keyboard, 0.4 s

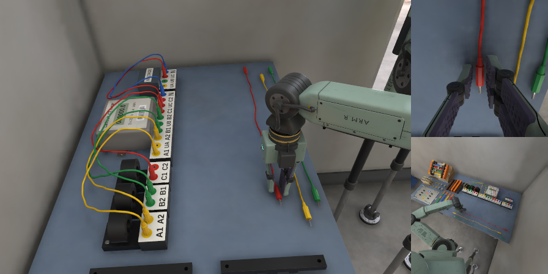R 138 589 462, 0 100 -6, 100 0 4, 18. Base. Camera 617, -4 68 73, 100 6 0

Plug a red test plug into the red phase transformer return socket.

> f9 x18
